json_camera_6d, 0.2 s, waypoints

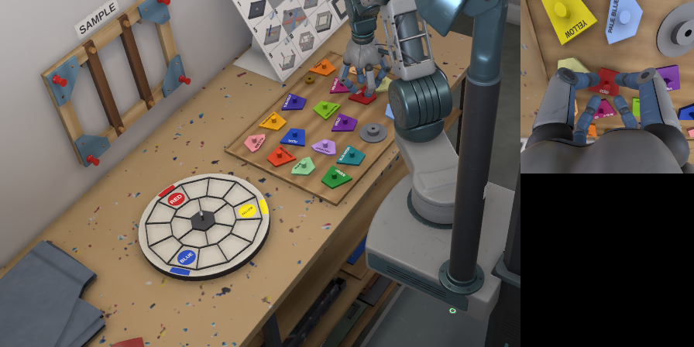R 289 -245 2040, 13 69 72, -97 23 -5, 41, tips 0 -30 157, 30 0 158, 0 30 158, -30 0 158. Base. Camera 1388, -13 -68 -72
{"arm": {"position": [0.289, -0.245, 2.040], "rotation": [0.201, 0.688, -0.697, -0.971, 0.233, -0.051], "gripper": 0.041, "thumb": [0.000, -0.030, 0.157], "index": [0.030, 0.000, 0.158], "middle": [0.000, 0.030, 0.158], "ring": [-0.030, 0.000, 0.158]}, "base": [0.000, 0.000, 0.000]}

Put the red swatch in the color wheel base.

{"arm": {"position": [0.289, -0.246, 2.040], "rotation": [0.202, 0.691, -0.694, -0.971, 0.234, -0.051], "gripper": 0.042, "thumb": [0.000, -0.030, 0.158], "index": [0.030, 0.000, 0.158], "middle": [0.000, 0.030, 0.158], "ring": [-0.030, 0.000, 0.158]}, "base": [0.000, 0.000, 0.000]}
